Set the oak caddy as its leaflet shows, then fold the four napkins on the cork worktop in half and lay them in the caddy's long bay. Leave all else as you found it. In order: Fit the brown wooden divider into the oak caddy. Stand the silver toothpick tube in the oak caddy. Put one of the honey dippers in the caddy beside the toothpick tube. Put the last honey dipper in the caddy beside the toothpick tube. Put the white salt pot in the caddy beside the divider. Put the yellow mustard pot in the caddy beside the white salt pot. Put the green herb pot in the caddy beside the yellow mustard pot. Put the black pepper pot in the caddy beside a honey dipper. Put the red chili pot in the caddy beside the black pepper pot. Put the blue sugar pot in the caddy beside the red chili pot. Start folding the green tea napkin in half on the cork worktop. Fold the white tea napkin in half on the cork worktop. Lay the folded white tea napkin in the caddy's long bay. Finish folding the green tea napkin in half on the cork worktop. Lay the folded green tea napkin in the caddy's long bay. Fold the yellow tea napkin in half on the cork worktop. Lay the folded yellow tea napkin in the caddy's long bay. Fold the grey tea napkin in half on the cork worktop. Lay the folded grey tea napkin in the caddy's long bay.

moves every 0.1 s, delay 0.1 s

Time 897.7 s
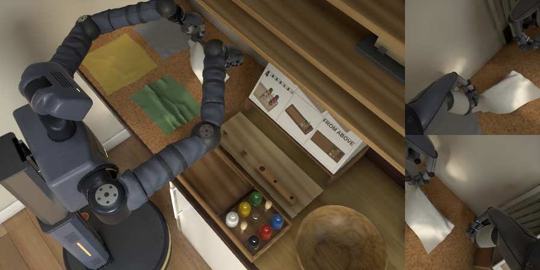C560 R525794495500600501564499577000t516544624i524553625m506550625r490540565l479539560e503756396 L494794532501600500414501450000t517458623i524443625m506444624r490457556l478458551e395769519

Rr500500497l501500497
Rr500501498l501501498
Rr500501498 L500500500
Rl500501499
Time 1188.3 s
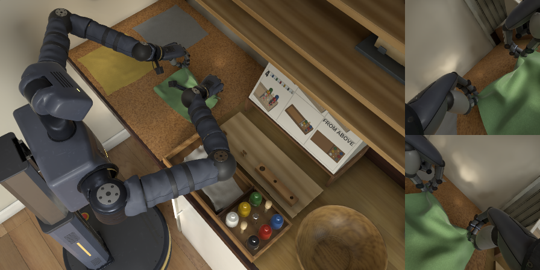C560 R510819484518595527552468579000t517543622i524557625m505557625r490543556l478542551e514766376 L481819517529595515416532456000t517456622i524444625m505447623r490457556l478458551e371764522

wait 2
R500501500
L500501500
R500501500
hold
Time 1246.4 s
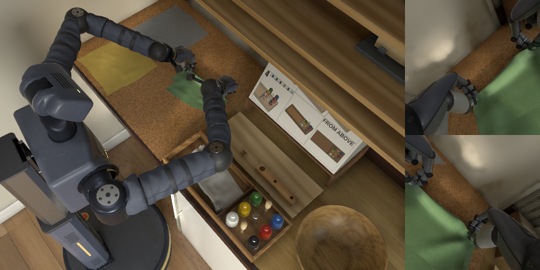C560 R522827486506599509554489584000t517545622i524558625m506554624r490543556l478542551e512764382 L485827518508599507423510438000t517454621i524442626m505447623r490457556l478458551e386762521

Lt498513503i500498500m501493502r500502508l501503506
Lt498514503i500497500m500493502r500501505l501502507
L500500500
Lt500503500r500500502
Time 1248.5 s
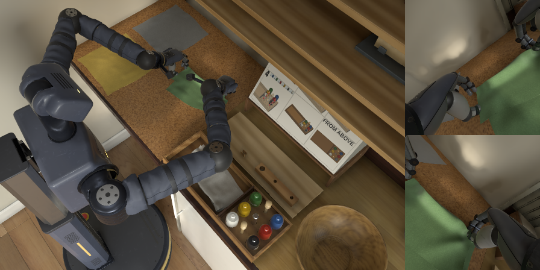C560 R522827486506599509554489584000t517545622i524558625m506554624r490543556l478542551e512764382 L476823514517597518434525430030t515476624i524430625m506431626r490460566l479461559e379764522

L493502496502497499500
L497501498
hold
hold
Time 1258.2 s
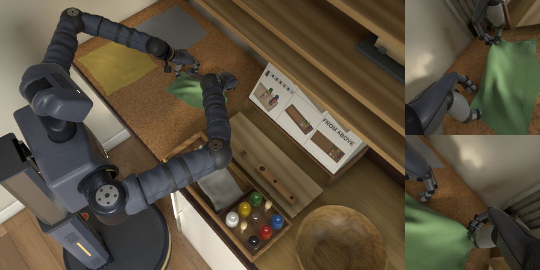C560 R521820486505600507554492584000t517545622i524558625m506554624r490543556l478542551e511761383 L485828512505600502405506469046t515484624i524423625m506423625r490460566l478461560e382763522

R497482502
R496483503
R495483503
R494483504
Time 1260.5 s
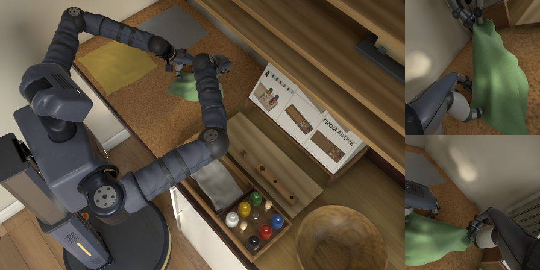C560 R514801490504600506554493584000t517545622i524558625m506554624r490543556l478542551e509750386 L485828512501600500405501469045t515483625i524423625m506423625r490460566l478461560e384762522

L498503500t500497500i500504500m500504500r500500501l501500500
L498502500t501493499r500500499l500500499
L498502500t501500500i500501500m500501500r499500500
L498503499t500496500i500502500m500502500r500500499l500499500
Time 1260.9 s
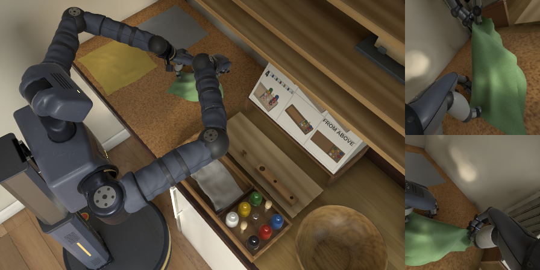C560 R514801490504600506554493584000t517545622i524558625m506554624r490543556l478542551e509750386 L484828512499600500405499469037t515478624i524427625m506426625r490460565l479461559e384762522

L498502499t500501500i500501500m500501500r500500501l500500501
L497502499t500499500i500501500m500501500
L497503500t501492499i500505499m500505499r500500498l500500499
L497502500t500498501i500505500m500505500r500499500l501500500
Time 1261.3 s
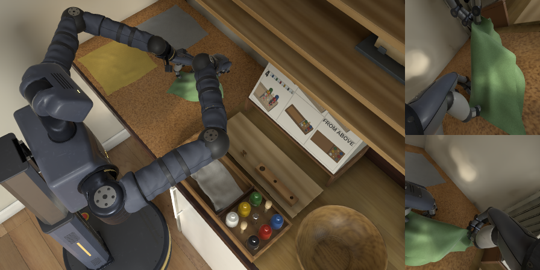C560 R514801490504600506554493584000t517545622i524558625m506554624r490543556l478542551e509750386 L483828512500600500405499469033t515476624i523428625m506428625r490460566l478461560e383762522

L497502499t501497500i500502500m500502500r500500499l501500500
R500501501 L498502499t501489498i499505499m500505499r500500498l500500498
L498503500t500498500i500504500m500504500r500500501l500500501
L498502500t500499501l500500501
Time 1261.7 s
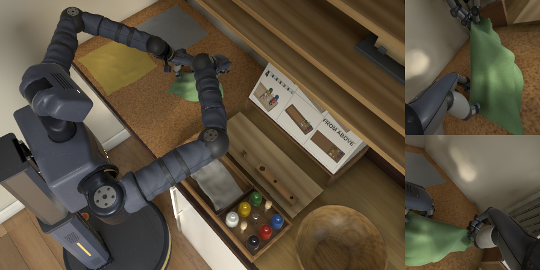C560 R514801490504600506554493584000t517545622i524558625m506554624r490543556l478542551e509750386 L482828511499600500405499469021t515469623i523434625m506434624r490460564l479461558e382762522

R500501500 L498502499t500500501i501502501m500503501
L498502499t500502501i501500500m500501500
R499501500 L497502500t501492498i499505499m500505498r500500498l500500498
L497502500t502483494i498510497m500509496r500500497
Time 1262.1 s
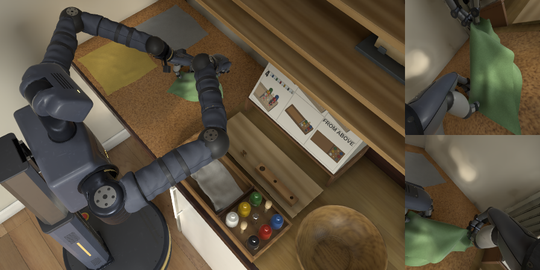C560 R514801490504600506554493584000t517545622i524558625m506554624r490543556l478542551e509750386 L481828511500600500405500469014t515466623i524437625m506437624r490460566l479461559e381762522

L497502499t502480493i498511497m500510496l501500497
R500500501 L498501499i499508497m500507497r500500497
L498501499i499507498m499506499r500500497l501499497
R499500500 L497501499t501488495r500500497
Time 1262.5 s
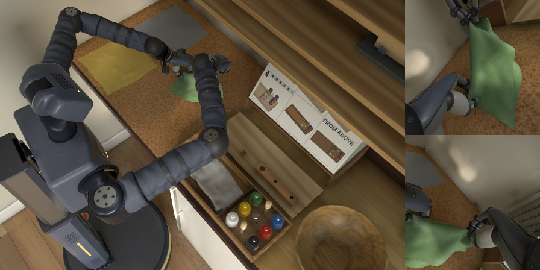C560 R514801491504600506554493584000t517545622i524558625m506554624r490543556l478542551e509750387 L480829511500600500405500469000t516457621i523442624m506444622r490460562l479461556e380762522

L497501499500500501500i499508497m499507498r500500497l500500498
Lt501487495i499509497m500507497r500500497l500500498
Li499510497l500500498
L499501499t501486494m500507497r500499498l500499498
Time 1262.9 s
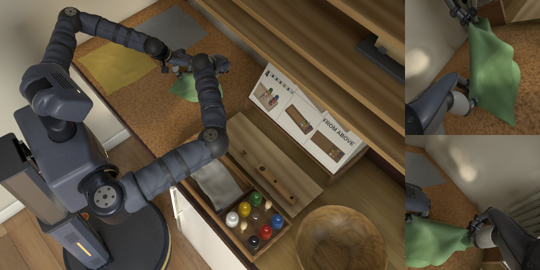C560 R513801490504600506554493584000t517545622i524558625m506554624r490543556l478542551e509750386 L480829511499600500405499469000t516457621i523443624m506444623r490460559l479460553e380762522

Lm500508497r500499498l500499498
Lt501485494
Li499510497r499499499l500499499
Li499511496m499508496
Lt501484493r500498499
Lm499509496
hold
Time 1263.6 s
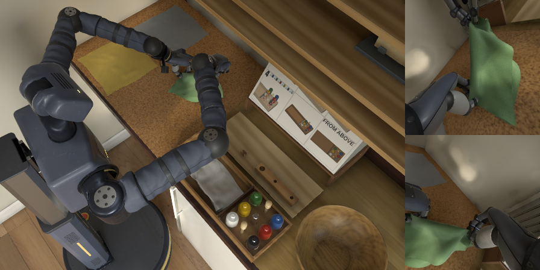C560 R513801490504600506554493584000t517545622i524558625m506554624r490543556l478542551e509750386 L480829511499600500405499469000t517457622i524443625m506445624r490457556l478458551e380762522

L499501499
R501500499500499500500 L499499499499499500500
R501499498499499500500 L498496499500498500500
R501497497499499501500 L497490500500497499500
R502496496499498501500 L497485500500495499500e496493501
R503496494498498501500 L496482500501494499500e496491500
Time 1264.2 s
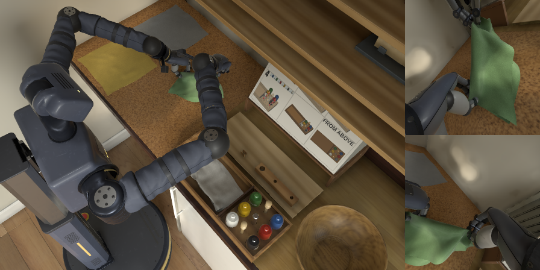C560 R514801490503600505553494585000t517545622i524558625m506554624r490543556l478542551e509750386 L479827510500600500406500466000t517458622i524444625m506445624r490457556l478458551e379762522

R502495493498498501500 L496480499501494499500e495492500
R502494492498498501500e502498497 L496478498500493499500e496492500
R502493491498498501500e502494493 L496476496500493500500
R501493489e503493492 L497474495500493501500
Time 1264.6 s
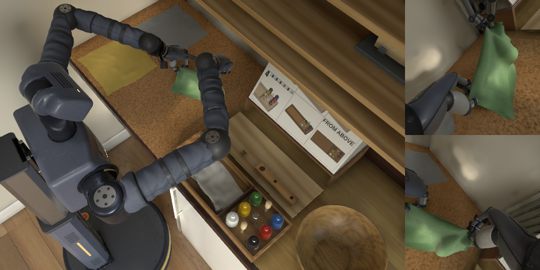C560 R515799487501600502550498587000t517545622i524558625m506554624r490543556l478542551e510748383 L477817510501600500410501456000t517458622i524444625m506445624r490457556l478458551e377757522

R501493488499499501500 L498473494500493501500
R501492488 L499473494500493501500
R501492486 L499474492500493501500
R501492483 L499475489500494500500
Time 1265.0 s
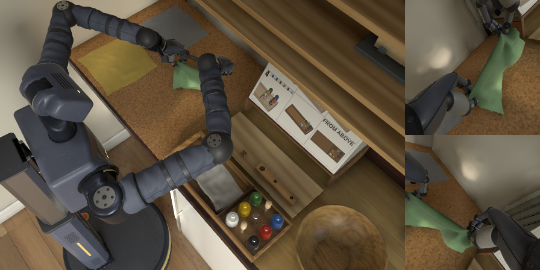C560 R515795482501600501549499587000t517545622i524558625m506554624r490543556l478542551e512746378 L476805508500600501415501447000t517458622i524444625m506445624r490457556l478458551e379753522

R500491479 L500477485500495500500
R500491474499500500500 L502478480499495501500
R501491470 L502479476499496501500e515485497
R501491467 L503480474500497500500
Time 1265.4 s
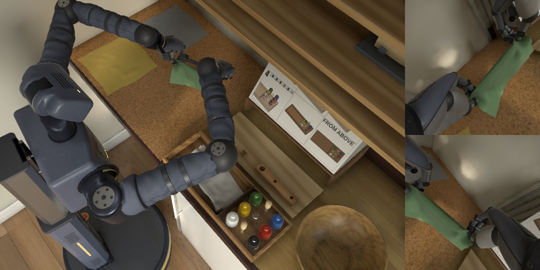C560 R515792472501600500549499587000t517545622i524558625m506554624r490543556l478542551e515743368 L476796500500600500420500440000t517458622i524444625m506445624r490457556l478458551e384748521

R501491465500501501500 L504482472501497500500
R502492463500502501500 L505486470
R503494462499502500500 L506489468
R504496460499503500500 L507493465499501500500
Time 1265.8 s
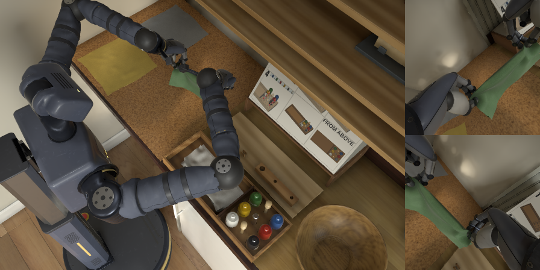C560 R515788459500600501550499587000t517545622i524558625m506554624r490543556l478542551e517741357 L478789490500600501422500438000t517458622i524443625m506445624r490457556l478458551e391744519

R505497458500503500500 L508496463499502500500e526488490
R505498456500503500500 L508498462500503500500
R505499455499503500500 L508498461500504500500
R506499456499504500500 L509499460500503500500
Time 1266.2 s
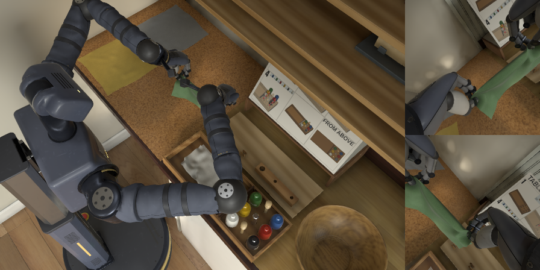C560 R517787439501600501554499584000t517545622i524558625m506554624r490543556l478542551e518742336 L482787472500600500420500440000t517458622i524443625m506446624r490457556l478458551e405739514

R506499457499504500500 L509499461500503500500
R506499456499503501500 L509499461499503500500
R505498456500503501500 L508499461499503500500e528492481
R504499457500503500500 L507499462500503500500
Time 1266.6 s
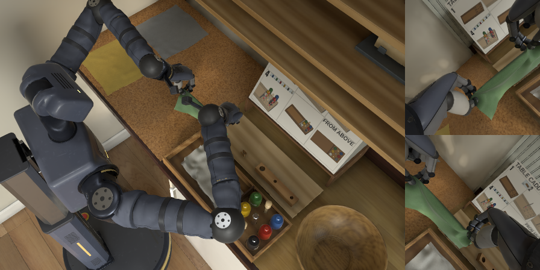C560 R520786420500600501558499581000t517545622i524558625m506554624r490543556l478542551e514745317 L486787455500600500417500444000t517458622i524443625m506446624r490457556l478458551e419736506

R503500459499503500500 L506499463500503500500
R501500462499503500500 L504500465
R500500465 L501500468499502500500
R499501467499501500500 L499500469
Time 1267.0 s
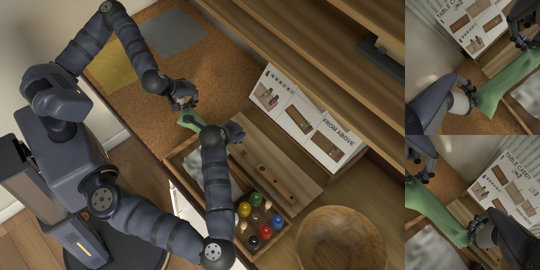C560 R521786405500600501562499579000t517545622i524558625m506554624r490543556l478542551e509748305 L488786441500600500416500446000t517458622i524443625m506446624r490457556l478458551e427734499

R498501467499501500500 L499501470500501500500
R498501467500501500500 L499501470500501500500e517494478
R497501468500501501500 L498501470e516495478
R497501470 L497502472500502500500e514496479
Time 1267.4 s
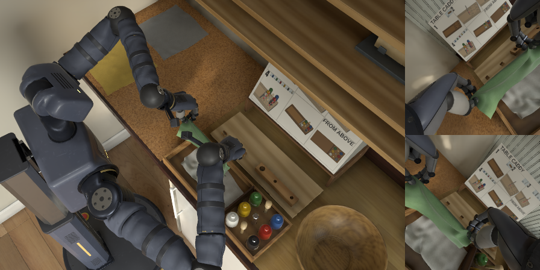C560 R520787389501600501563499578000t517545622i524558625m506554624r490543556l478542551e498754289 L488787426500600500414500448000t517458622i524443625m506446624r490457556l478458551e437732487

R496502473499501500500 L496502474
R495502478 L496502479
R495502482 L495502483
R495503486 L494503487
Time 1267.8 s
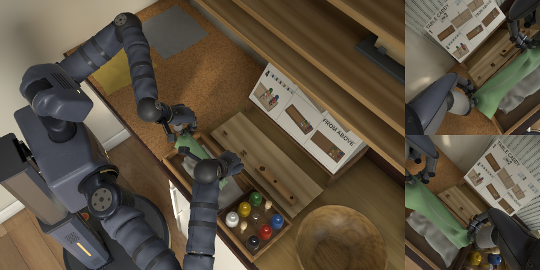C560 R518787379500600500564500577000t517545622i524558625m506554624r490543556l478542551e491757283 L486787417499600501414500449000t517458622i524443625m506446624r490457556l478458551e441731481

R495503489 L494503490
R496502493 L496502494
R498501496 L497501497
hold
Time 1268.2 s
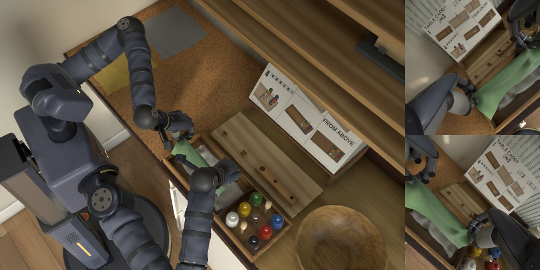C560 R516788375500600500564500577000t517545622i524558625m506554624r490543556l478542551e486759278 L484788412500600501414500449000t517458622i524443625m506446624r490457556l478458551e443731477

R501500500500501500500
L500500501
hold
hold
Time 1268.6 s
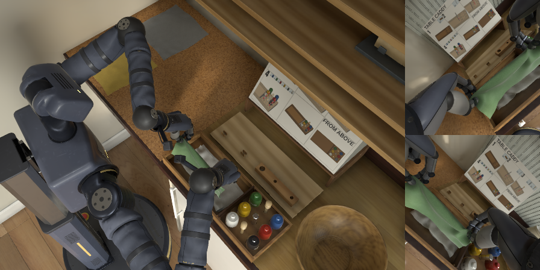C560 R515789374500600500564500577000t517545622i524558625m506554624r490543556l478542551e486760278 L484789411500600500414500449000t517458622i524443625m506446624r490457556l478458551e444731477

hold
hold
hold
hold
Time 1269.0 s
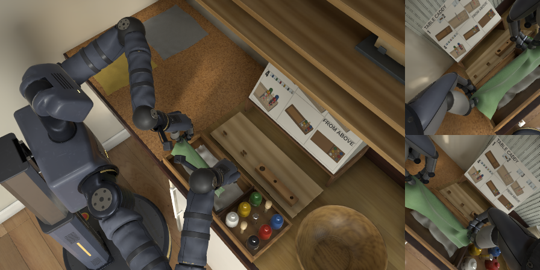C560 R515789374500600500564500577000t517545622i524558625m506554624r490543556l478542551e486760278 L484789411500600500414500449000t517458622i524443625m506446624r490457556l478458551e444731477

R500501499 L499501500
R499502498 L498502498
R497504496 L496504496
R495506494 L494506495
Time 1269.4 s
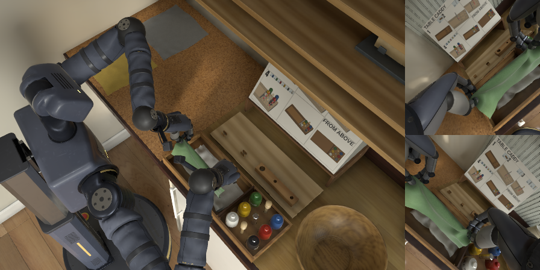C560 R515789374500600500564500577000t517545622i524558625m506554624r490543556l478542551e485760277 L483789411500600500414500449000t517458622i524443625m506446624r490457556l478458551e444732476

R493509493 L492508494
R493510493 L492510494
R495511495 L494511495
R497511497 L496512497
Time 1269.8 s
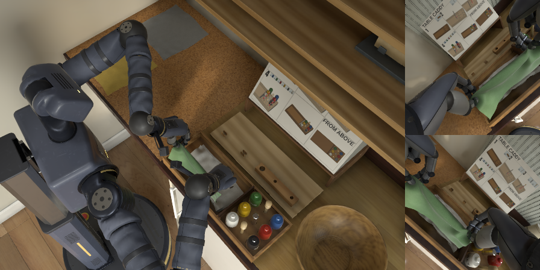C560 R512792371500600500564500577000t517545622i524558625m506554624r490543556l478542551e481762275 L481792408500600500414500449000t517458622i524443625m506446624r490457556l478458551e446733474

R501513500 L500513500500500499500
R504514503501499499500 L503514503
R508514506 L506514506500500498500
R510514507502499499500 L507514508501499498500
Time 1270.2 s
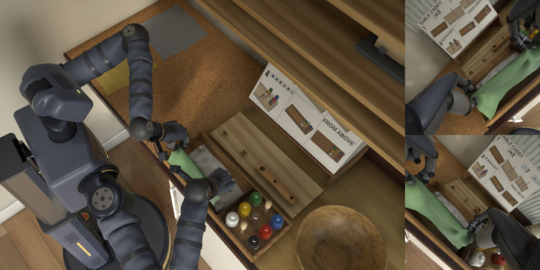C560 R512798371501600501564499577000t517545622i524558625m506554624r490543556l478542551e479762274 L481798408500600501414501450000t517458622i524443625m506446624r490457556l478458551e447735473

R511515508502499498500 L509514508501499498500e502512504
R511515508502500498500 L509515508501499498500e504522505
R511515509502500498500 L509515509501499498500e503527509
R512514510502499498500 L509515509501499497500e502527509
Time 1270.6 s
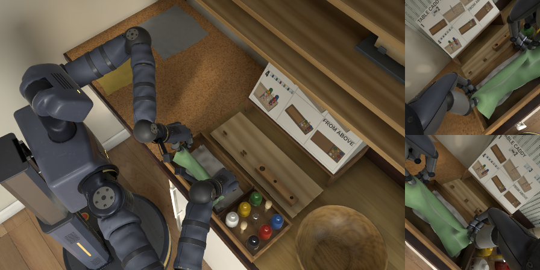C560 R516804374503600503563496578000t517545622i524558625m506554624r490543556l478542551e481762275 L484804411503600502414504449000t517458622i524443625m506446624r490457556l478458551e448741475

R512514510502499498500 L509514509501499497500e501526508
R512514509502499498500 L509514509501499498500e500519506
R512514509 L509514508502499498500e500512504
R511514509502500499500 L509514508502499498500e500509503
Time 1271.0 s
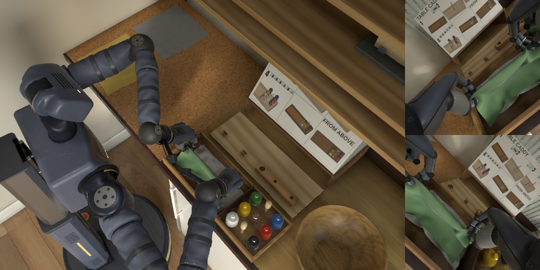C560 R521810378505600506562492578000t517545622i524558625m506554624r490543556l478542551e485762278 L488810414506600504415507448000t517458622i524443625m506446624r490457556l478458551e449751478

R511513509503500498500 L508513508501500497500e499506503
R510512508 L508513508501500497500
R510512507502501498500 L507512507502500497500
R510511507503501497500 L507511507
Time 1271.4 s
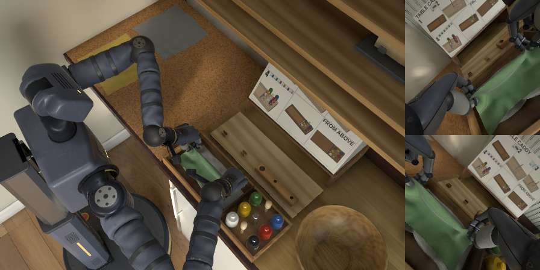C560 R525815382507599509561489578000t517545622i524558625m506554624r490543556l478542551e489761280 L492816417509599506416511447000t517458622i524443625m506446624r490457556l478458551e449754478

R509511507 L507510506501500498500
R508510506502501498500 L506509507501500497500
R507508506 L505508506501500497500
R506505504502500499500 L504506505e499509502
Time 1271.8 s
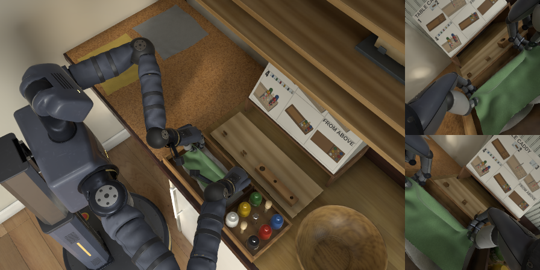C560 R529820385510599512562485577000t517545622i524558625m506554624r490543556l478542551e492762283 L495820420513599508416515448000t517458622i524443625m506446624r490457556l478458551e449756479

R505504502501500499500 L503504504501500499500e499509503
R503503501 L502502503
L501501502
hold
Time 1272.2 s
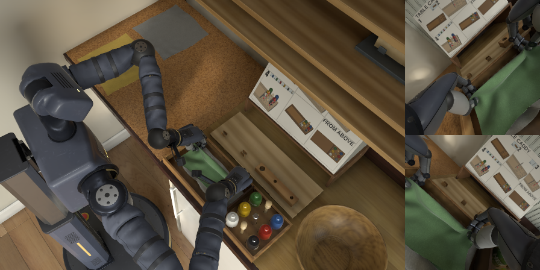C560 R531822386511599513562483577000t517545622i524558625m506554624r490543556l478542551e493761284 L497822421514599509417517448000t517458622i524443625m506446624r490457556l478458551e448759479

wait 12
R501500501
hold
R501500500
hold
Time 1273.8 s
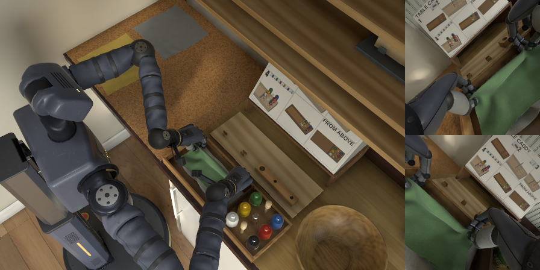C560 R531822386511599513562483577000t517545622i524558625m506554624r490543556l478542551e494761284 L497822421514598509417517448000t517458622i524443625m506446624r490457556l478458551e448759479

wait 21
Lt500485494i498510497
Rt500512495i498490497m500494498r500499502l500500501 Lt500487495i498509497m500506497
R501499500t499500500i499496499m500499500r500498506l501499503 Lt500488496i498508497r499500500
Rt498492502i499500500m501503501r499499506l501498507 L500499501t499492497i498506497m500504498r499501502l500501501
R500499500t497490502i500501500m501504501r500499507l500498505 Lt498500500i499502499m499500500r500503503l501503503
Rt497490502i500501500m501505501r500499505 Lt498506502i500499500m499497501r500502508l501502507
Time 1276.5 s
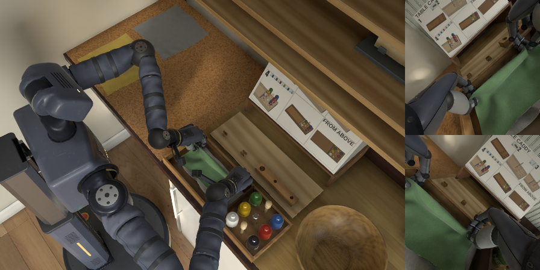C560 R531821386511599513562483577001t517541624i523557625m506556624r490541562l479540556e493761284 L497822421514598510417517448000t517458622i523443625m507445624r490458557l478459552e448759480

Ri500503500m500504501l500500502 Lt498509502i500496501m500494501r500501505l501501505
Rt500497500 Lt498510501i501495500m500494501r500500503l500500503
R500499501m500503500 L501499501t499505500i500497500m500497500r500500502l500500502
Rl500500501 Lt500501500
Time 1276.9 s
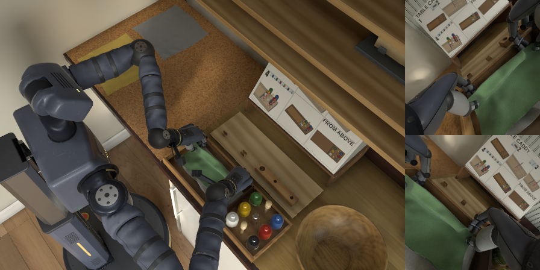C560 R531821386511599513562483577012t515533625i523560625m506559625r490540566l478539558e493761284 L497822421515598509417517448013t515467624i524440625m506439625r490460563l479461557e448759480

Rt500498500i500502500m500505500 Lt500501500i500498500m500498500r500500502
R500499500m500505501 Lr500500502l500500501
Rt500497500i500503500m500507501l501500501 L500499500t500503500i500497500m500497500
R500498501m500505501 L501497501
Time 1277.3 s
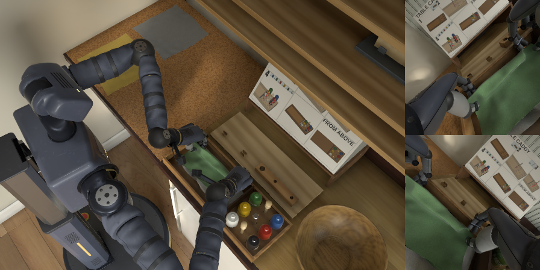C560 R531821386511598513562483577016t515531625i523562625m506563625r490540566l478539559e493761284 L497821422515598509417517448016t515469624i524438625m506437625r490460566l478461559e448759480

R501496502t500497500i500503500 L502495502t500503500i500497500m500498500
R502493503m500503501 L503494503
R502491503t500497500i500503500m500503500 L503492503499500501500t500502500i500498500m500498500
R503490503499500501500m500501500 L504490503
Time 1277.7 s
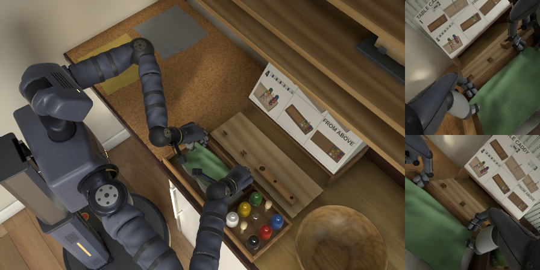C560 R531819387511598513562483577022t515529625i523565625m506567626r490540566l479539560e494761284 L498820422514598510417517448022t515472624i524435625m506435625r490460566l478461559e448758480

R503489503498500502500t500497500i500503500m500501500 L504488503499500501500t500503500i500497500m500497500
R503486503498500502500 L503486504499500502500
R502485503498500502500t501497500i500503500m500502500 L503484504498500503500t501504500i500497500m500497500
R500483503497500502500t501497500i500503500m500503500 L501483504498500503500i500497500m500497500
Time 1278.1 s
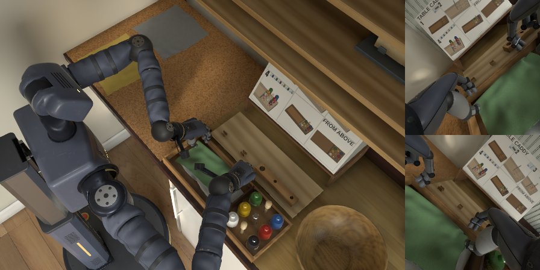C560 R533813388509599511562486577028t514525625i523568625m506568626r490540566l479539560e496760286 L499814424512599508416514447028t514474624i524432625m506432625r490460566l478461559e446755483

R499481504497500502500 L500481504498500503500t500503500i500497500m500496500e495486505
R498479503497500502500t500496500i500504500m500504500e504492505 L498479505498500503500t500504500i500496500m500496500
R496478502t500497500i500502500m500502500e503489506 L496478505m500497500
R495479503498500501500t500496500i500504500m500504500 L495479504499500502500t500504500i500496500m500496500
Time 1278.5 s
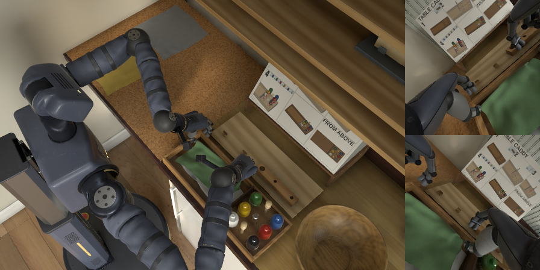C560 R532805389506600507562491578036t515522625i523572625m506572626r490540566l479539560e497757288 L499805426507600504416509447036t515478624i524428625m506427625r490460566l478461559e444749485

R495482502498500502500i500502500m500502500 L495482504499500503500t500504500
R497487502498500502500t500497500i500503500m500503500 L497486503499500502500
R499492501 L498492501499500501500i500499500
R499496500 L499496501
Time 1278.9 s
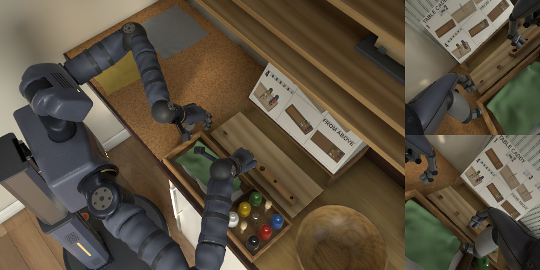C560 R530799390504600505563494578041t515519625i523575625m506575626r490540566l479539560e498755289 L497799427505600503415506447043t515482624i524424625m506424625r490460566l478461559e442746487

hold
L499500500
hold
Li500499500m500499500
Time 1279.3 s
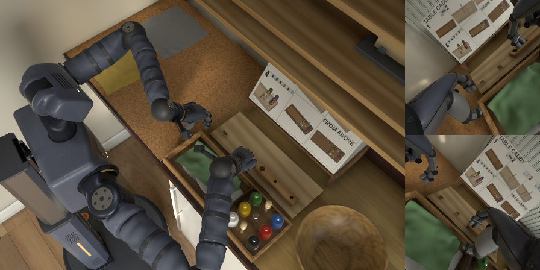C560 R530798390504600504563494578044t515518625i523576625m506576626r490540566l479539560e499755290 L497798427504600503415505447044t515483624i524424625m506424625r490460566l478461559e442746487

L498500505
L495501511500499500500t500502500i500498500m500498500
L491502521
L487503530500498501500t500503500i500497500m500497500
